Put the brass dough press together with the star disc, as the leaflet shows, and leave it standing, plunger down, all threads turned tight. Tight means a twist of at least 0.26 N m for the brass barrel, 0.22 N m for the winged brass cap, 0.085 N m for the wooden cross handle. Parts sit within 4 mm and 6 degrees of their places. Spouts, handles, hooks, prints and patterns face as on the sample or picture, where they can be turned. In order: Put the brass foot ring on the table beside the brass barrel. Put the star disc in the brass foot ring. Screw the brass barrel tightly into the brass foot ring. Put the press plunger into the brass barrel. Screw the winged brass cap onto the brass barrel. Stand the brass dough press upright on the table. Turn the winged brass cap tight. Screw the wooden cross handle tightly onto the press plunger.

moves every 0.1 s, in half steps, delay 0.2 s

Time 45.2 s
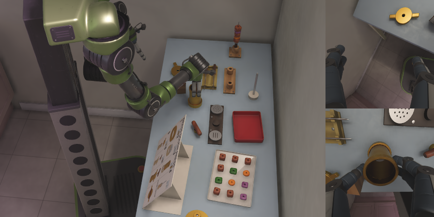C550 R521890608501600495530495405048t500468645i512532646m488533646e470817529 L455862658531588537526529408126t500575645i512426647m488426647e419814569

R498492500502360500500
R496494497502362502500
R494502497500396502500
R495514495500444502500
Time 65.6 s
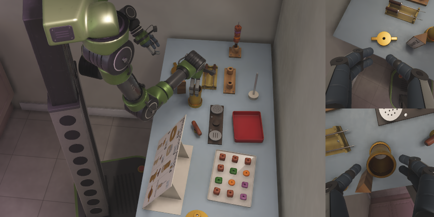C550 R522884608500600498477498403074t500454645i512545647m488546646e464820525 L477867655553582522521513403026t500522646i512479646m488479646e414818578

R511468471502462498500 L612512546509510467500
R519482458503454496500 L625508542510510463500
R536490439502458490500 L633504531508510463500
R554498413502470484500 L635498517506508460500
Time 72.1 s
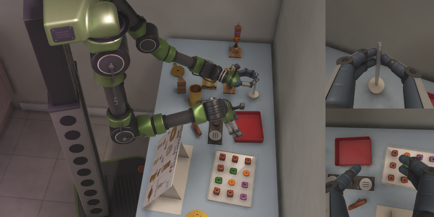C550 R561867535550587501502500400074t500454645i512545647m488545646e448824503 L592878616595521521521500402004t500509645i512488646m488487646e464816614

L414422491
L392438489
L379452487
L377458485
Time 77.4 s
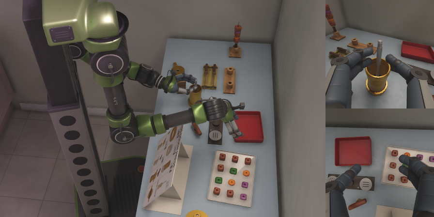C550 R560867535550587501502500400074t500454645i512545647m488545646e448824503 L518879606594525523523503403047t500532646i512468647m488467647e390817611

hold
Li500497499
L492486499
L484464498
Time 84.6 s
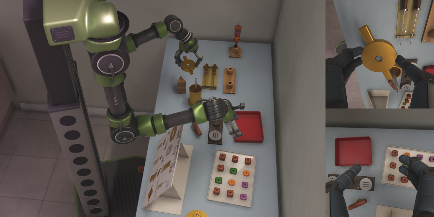C550 R561867535550587501502500400074t500454645i512545647m488545646e448824503 L514869629500600499597499475061t500538645i512461647m488460647e415824608

L536464400502500500500
L528490425
L517510454
L505516481
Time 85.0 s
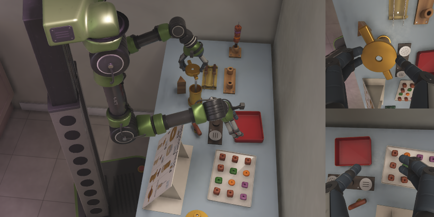C550 R561867535550587501502500400074t500454645i512545647m488545646e448824503 L520861611500600500597500475061t500538645i512461647m488460647e419824611

hold
L498502498
L498498500
hold
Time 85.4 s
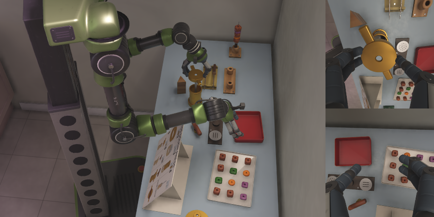C550 R561867535550587501502500400074t500454645i512545647m488545646e448824503 L521863607500600500597500475061t500538645i512461647m488460647e420824611

L500498500
L500508500
L502520500
L500530500
L500534500
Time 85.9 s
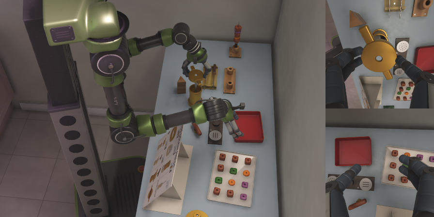C550 R561867535550587501502500400074t500454645i512545647m488545646e448824503 L522865607500600500597500475061t500538645i512461647m488460647e420824611

L498542500
L496552499
L496564499
L496568499
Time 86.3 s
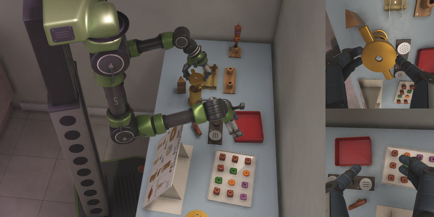C550 R561867535550587501502500400074t500454645i512545647m488545646e448824503 L522871607500600500597500475061t500538645i512461647m488460647e419824611

L498560500
L498544500
L498528500
L496516499
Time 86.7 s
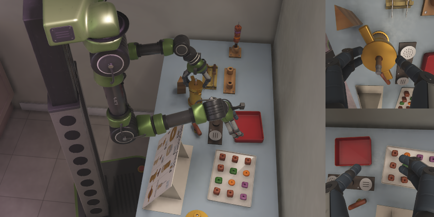C550 R561867535550587501502500400074t500454645i512545647m488545646e448824503 L522882607500600500597500475061t500538645i512461647m488460647e418824611

hold
hold
hold
L496506499500540500500
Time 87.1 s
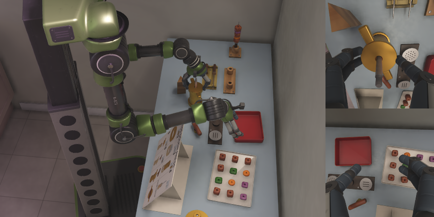C550 R560867535550587501502500400074t500454645i512545647m488545646e448824503 L522885608500600500597500475061t500538645i512461646m488460647e419824611

L496506499500580500500
L494506499500616500500
L494506497500632500500
L494506499498638500500
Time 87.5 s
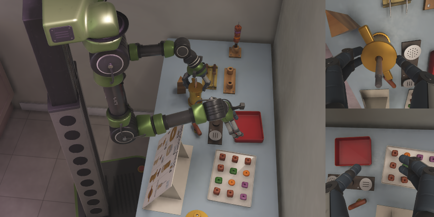C550 R561867535550587501502500400074t500454645i512545647m488545646e448824503 L522885608499600501587501450061t500538645i512461647m488460647e422824611

L494506499498642500500
L494506499498642502500
L494506499500642502500
L494496499500610502500
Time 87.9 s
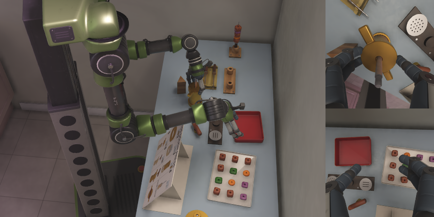C550 R561867535550587501502500400074t500454645i512545647m488545646e448824503 L521885607501600502525501403061t500539645i512461647m488461647e433824612

L496482501
L498478502498492502500
L498480502500430502500
L500482500500386500500
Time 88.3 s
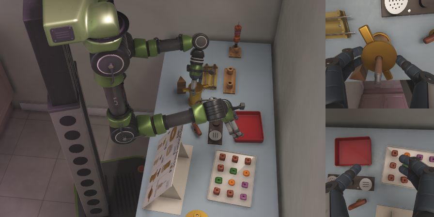C550 R561867535550587501502500400074t500454645i512545647m488545646e448824503 L521884607500600501471501404061t500539645i512461647m488461647e440823613

L498486498500366498500
L498488498498360498500
L500488498498360498500
L502488498498362498500
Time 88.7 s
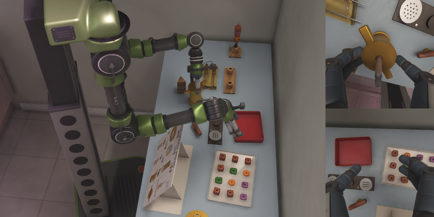C550 R560867535550587501502500400074t500454645i512545647m488545646e448824503 L521884608499600501531502405061t500539645i512461647m488461647e429824611

L502488498501368496500
L502494498501394496500
L500508498501436496500
L498514498500494498500
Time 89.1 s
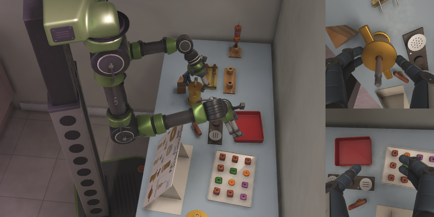C550 R561867535550587501502500400074t500454645i512545647m488545646e448824503 L521884608498600500593502463061t500539645i512461647m488461647e419824611

L496512497500552500500
L494508497500596500500
L494508497500622500500
L494508499500636500500
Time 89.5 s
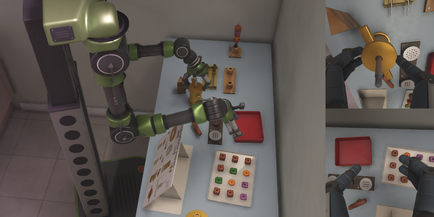C550 R560867535550587501502500400074t500454645i512545647m488545646e448824503 L522885608499600500590501457061t500539645i512461647m488461647e421824611

L492506499500642500500
L492506499498642502500
L492506499498642502500
L494502501498628502500
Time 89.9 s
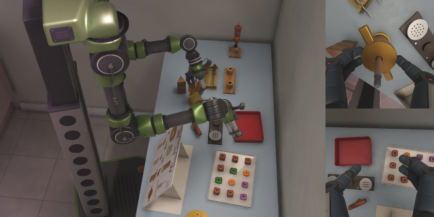C550 R561867535550587501502500400074t500454645i512545647m488545646e448824503 L522885607501600502525502403061t500539645i512461647m488461647e431824612

L494490501498588502500
L496480499500532502500
L496478499500460502500t500466490i500531491m500530492
L498480500500406502500
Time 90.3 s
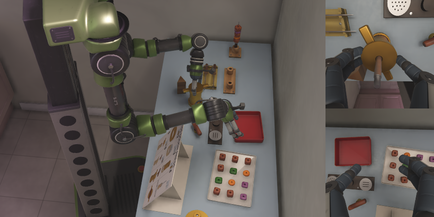C550 R561867535550587501502500400074t500454645i512545647m488545646e448824503 L521885607501600501470501405061t500539645i512461647m488461647e440823613

L498484500498374500500
L498488498498364500500
L498490498498360498500
L500490498500360498500
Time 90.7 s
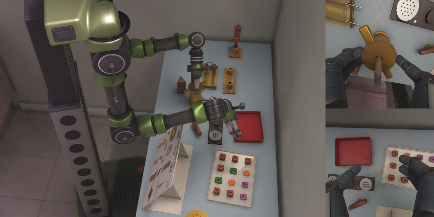C550 R561867535550587501502500400074t500454645i512545647m488545646e448824503 L521884608499600501521501402061t500539645i512461647m488461647e431824612

L500490498500364498500
L502490500501376496500
L500502498501414496500
L498514498
